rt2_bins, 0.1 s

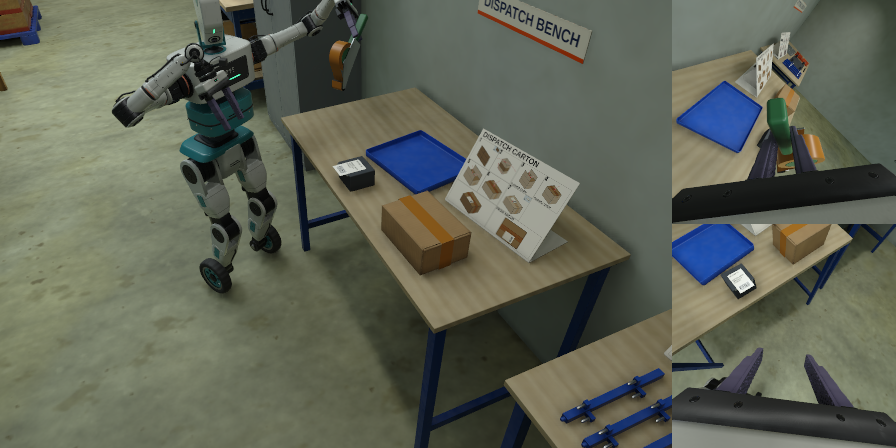R 430 -252 1200, 41 11 -91, 26 -97 0, 76. L 530 355 1338, 71 -49 -50, 0 -71 70, 22. Base. Camera 1753 -1308 2074, -49 59 -64, 79 61 -3

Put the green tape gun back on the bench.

0 128 128 128 128 128 128 103 128 128 128 128 128 128 254 138 128 128
